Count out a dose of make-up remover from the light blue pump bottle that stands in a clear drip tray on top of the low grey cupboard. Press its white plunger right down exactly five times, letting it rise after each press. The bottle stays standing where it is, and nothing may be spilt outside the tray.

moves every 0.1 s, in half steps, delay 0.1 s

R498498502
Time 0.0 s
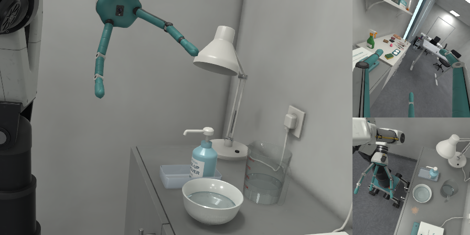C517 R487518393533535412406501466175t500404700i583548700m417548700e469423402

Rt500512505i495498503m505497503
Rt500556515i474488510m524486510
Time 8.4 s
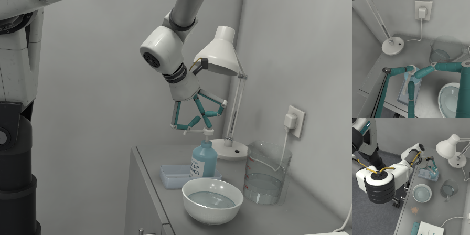C517 R532580497552573544517541411009t500501700i513508646m486508646e508470399

R498534502e511526506
R498526502
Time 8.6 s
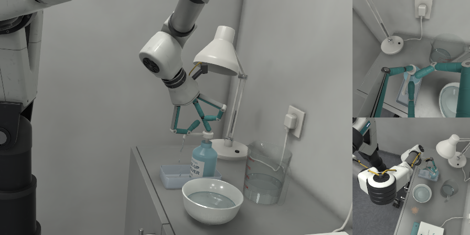C517 R532583497553572544518542411009t500500699i513508646m486508646e509472400

Rt500500501
R497512504
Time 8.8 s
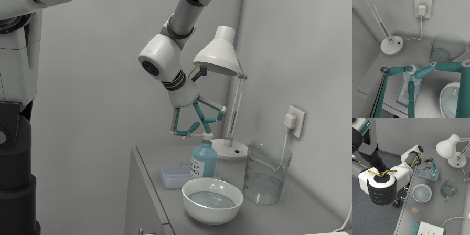C517 R532583497553572545518542411009t500499699i513508646m486508646e509472400

R497496504t500501501
R497480506t500502501
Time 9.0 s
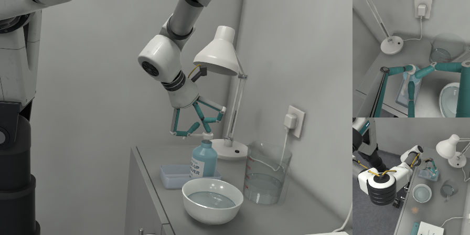C517 R532583497553572545518542411009t500498699i513508646m486508646e509472400

R497466506e485466491
R495466503e485466491
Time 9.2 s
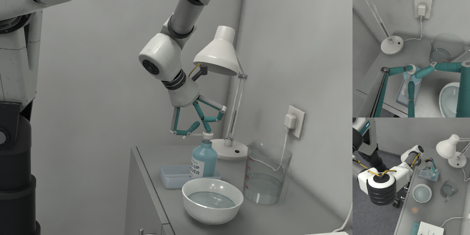C517 R532581497553573544517542411008t500500700i513508646m486508646e508470399

R497474504
R497490504
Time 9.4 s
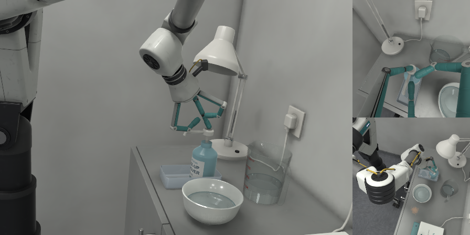C517 R532579497552573544517541411009t500500700i513508646m486508646e507467399

R498510502
R496528501
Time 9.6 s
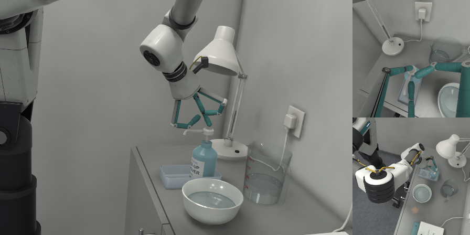C517 R532578497552573544517541411009t500500700i513508646m486508646e507467399

R496542499
R498542502t500500499e515538505
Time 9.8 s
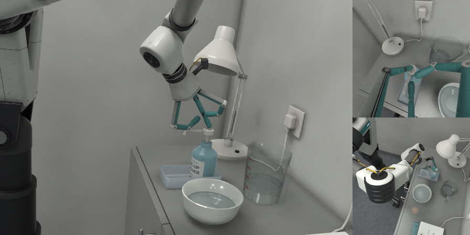C517 R532580497552573544517541411009t500500700i513508646m486508646e508470399

R498536502e511528504
R498526502e507518505
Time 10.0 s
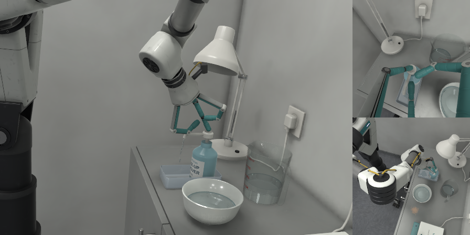C517 R532583497553572544518542411009t500499699i513508646m486508646e509472400

hold
R498512502
